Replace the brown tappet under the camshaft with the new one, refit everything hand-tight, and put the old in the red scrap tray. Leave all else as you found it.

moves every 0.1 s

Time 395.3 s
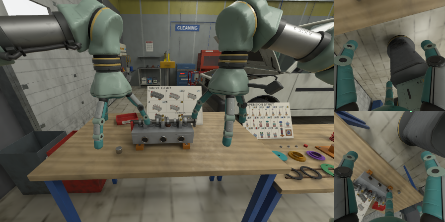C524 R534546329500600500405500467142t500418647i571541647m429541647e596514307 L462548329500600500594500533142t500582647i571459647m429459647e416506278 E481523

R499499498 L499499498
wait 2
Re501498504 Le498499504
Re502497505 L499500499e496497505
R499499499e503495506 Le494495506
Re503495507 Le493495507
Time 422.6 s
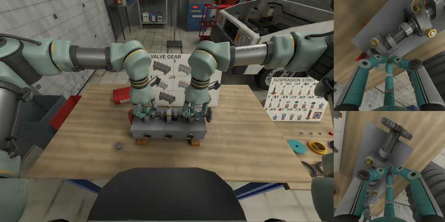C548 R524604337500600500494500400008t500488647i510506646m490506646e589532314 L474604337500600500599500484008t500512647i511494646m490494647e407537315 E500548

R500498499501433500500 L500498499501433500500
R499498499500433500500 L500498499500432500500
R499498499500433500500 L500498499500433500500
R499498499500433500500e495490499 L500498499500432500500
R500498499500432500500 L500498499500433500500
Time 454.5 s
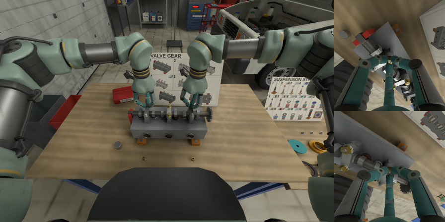C548 R524603349500600500600500510008t500488647i511506647m490506647e585532315 L474603350500600500499500600008t500512646i510494646m490493646e411540317 E500548

R500498499500433500500 L500498499500433500500
R500498499500434500500 L500498499500433500500
R500498498500434500500 L500498499500434500500e502516503
R500498499500433500500 L500498499500434500500i488506494m511509493
R500498499500433500500 L500498499500433500500
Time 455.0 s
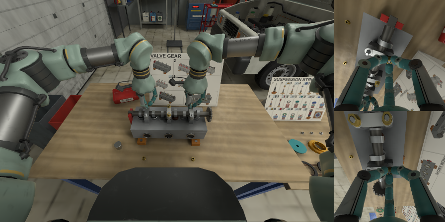C548 R524603349500600500545500589008t500488647i511506647m490506647e584529315 L474603350500600500415500553008t500512646i511494646m490494646e411546318 E500548

R500498499500433500500 L500498499500433500500
R499498498500433500500 L500498499500433500500
R499498498500437500500 L500498499500437500500
R499498498500455500500 L500498499500456500500
L500498499500477500500
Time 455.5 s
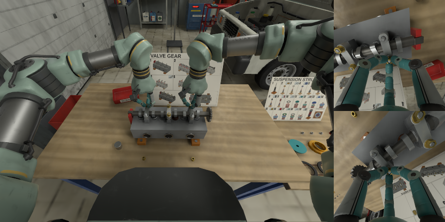C548 R524603349500600500462500592008t500488647i510506647m489506647e583527314 L474603350500600500405500470008t500512646i511494646m490494646e411551318 E500548

hold
Rm514493492
R500498499
hold
Rt500508496i491494495m510494494 Lt500493496i490504495m508507495
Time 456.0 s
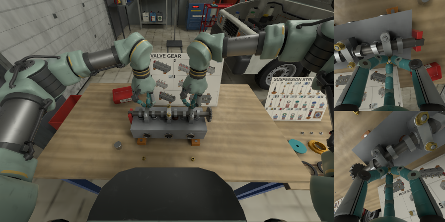C548 R524603349500600500459500591008t500488647i510506647m489506647e583527314 L474603350500600500406500467008t500512646i511494646m490494646e411552318 E500548

R500498499501503500500t500503499i497498499m503498499 L500498499500503500500t500498499i497502499m503502499
R500498499501507500500t500499500i501500500m499500500 L500498499500507500500t500501500i501500500m499500500
R500498499500515500500t500498500i502501500m498501500 L500498499501516500500t500502500i502499500m498499500
R500499499500526500500t500497499i503502499m497501499 L499499498501526500500t500503500i503498500m497498500
R500499498500542500500t500496499i503502499m496502499 L499499498500542500500t500504500i503498500m496498500
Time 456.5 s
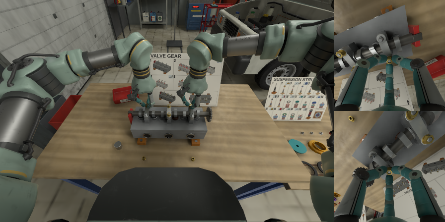C548 R524603349500600500474500597013t500486647i512507647m487507647e583527314 L474603350500600501402500482013t500515647i513493647m488493647e411550318 E500548

R499499498500556500500t500495500i504502500m496502500 L500499498500556500500t500503500i503498500m497498500
R500499498500565500500t500497500 L500499499500565500500
R500499499500568500500m499501500 L500499499500568500500m499499500
R500499499501569500500 L500499499500569500500
R500499499501569500500 L500498498500569500500
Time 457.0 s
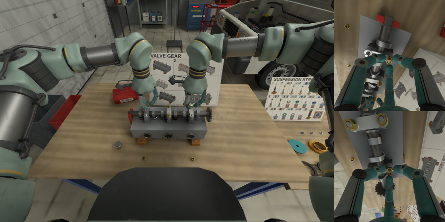C548 R524603349500600500569500572021t500482647i516509647m484509647e584529315 L474603350500600500434500575020t500518647i516491647m485491647e411545318 E500548

R500499498501569500500 L500498498501569500500
R500499498500569501500 L500498498501569500500
R500499498500569501500 L500499499501569500500
R501499499500570500500 L500499499500569501500
R500499499500570500500 L500499499500569501500
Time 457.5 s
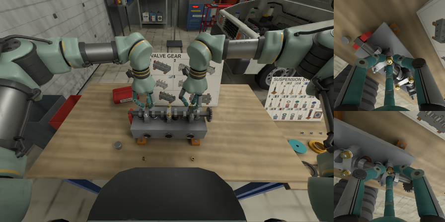C548 R524603349500600500597500477021t500482647i516509647m484509647e585532315 L474603350500600500531500595020t500518647i516491647m485491647e412539317 E500548

R500498499500569500500 L500499499500569500500
R500499499501569500500 L500498499500569500500
R500499499501569500500 L500498498500569500500
R500499498500569500500 L500498498500569500500
R500498498500569500500 L500499498500569500500
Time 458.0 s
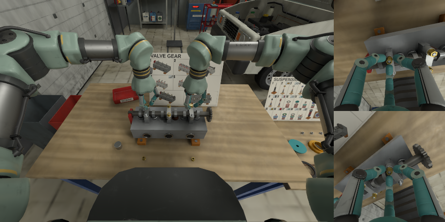C548 R524603349500600500530500405021t500482647i516509647m484509647e586536316 L474603350500600500598500522020t500518647i516491647m485491647e413534316 E500548

R500499499500569500500 L500499499500570500500
R499499499500569500500 L500499499500570500500
R499499499500569500500 L499498499500569500500
R500499498500570500500 L499499499500569500500
R500498499501570500500e500518503 L500498499500569500500
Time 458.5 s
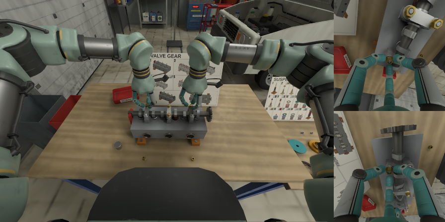C548 R524603349500600500433500426021t500482647i516509647m484509647e586540317 L474603350500600500568500427020t500518647i516491647m485491647e414531316 E500548

R500499498501569500500 L500499499500569500500
R500499499500569500500 L500499499500569500500
R500499499500565500500 L500499499500565500500
R500499499500546500500 L500499498500546500500
R500498499500524500500 L500498498500524500500
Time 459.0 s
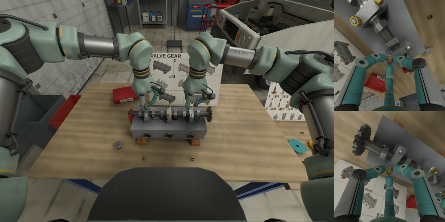C548 R524603349500600500400500507021t500482647i516509647m484509647e587547317 L474603350500600500485500401020t500518647i516491647m485491647e414529315 E500548

R500499498 L499498498500508500500
hold
L500499499
R500499499501500500500t500504500i496498500m504498500 Lt500496500i496502500m504502500
R500499499501504500500t500505500 L500499499500503500500t500495500i495503500
R500499499500507500500t500505500i495497500m504498500 L500499499500505500500t500495500m505503500
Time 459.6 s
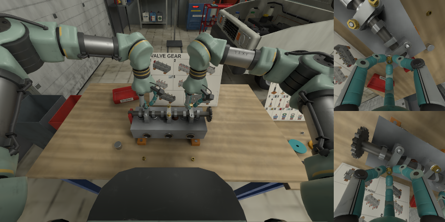C548 R524603349500600501401500511016t500484647i514508647m486508647e587547317 L474603350500600500481500402015t500515647i513493647m487492647e414528315 E500548

R500499499500499500500t500505500i495497500m505497500 L500499499500498500500t500495500i495503500m505503500
R499499499500486500500t500505500i495497500 L500499499500485500500t500499500i495503500m505503500
R499499499500468500500t500501499i498499499m501499499 L500499499500468500500t500497499i496502498m504502498
R500499499500455500500t500505497i494496496m506497496 L500499499500455500500t500493496i492504494m508505494
R500499499500444500500t500508495i490494493m511495493 L500499499500445500500t500489494i487506491m512508491
